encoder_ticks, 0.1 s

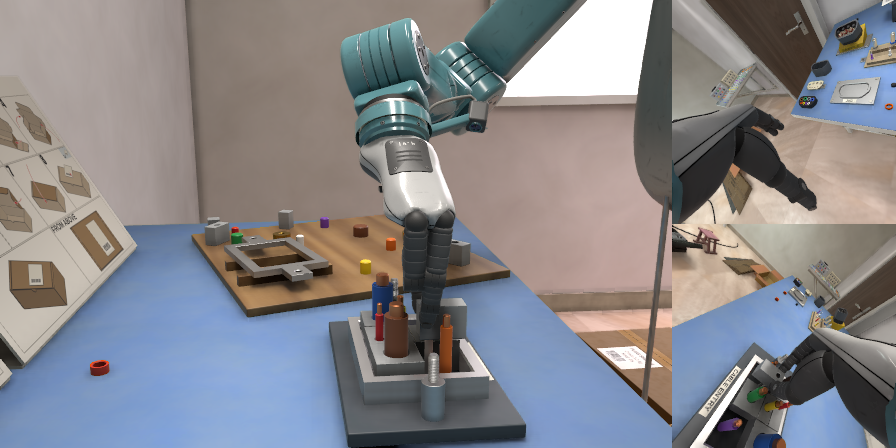R joints 31 32 -40 100 58 -66 -23, 442 -120 79, -1 3 -100, 48 88 2, 5, tips 15 32 124, 16 60 125, 6 45 62. L joints 50 104 -58 124 57 -57 68, 372 500 248, 0 0 -100, -86 -50 0, 96, tips 15 12 123, 21 -106 124, 4 -106 125. Torso joints 423. Base. Camera 756 279 267, -49 -84 -23, -86 51 -2
2396,2416,1598,3190,2707,1299,1785,5,15,32,124,16,60,125,6,45,62,2613,3231,1390,3461,2700,1399,2817,96,15,12,123,21,-106,124,4,-106,125,423,0,0,2048

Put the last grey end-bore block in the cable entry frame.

2397,2415,1597,3187,2707,1297,1784,0,16,36,122,16,55,124,6,45,62,2613,3230,1391,3461,2701,1399,2817,96,15,12,123,21,-106,124,4,-106,125,423,0,0,2048
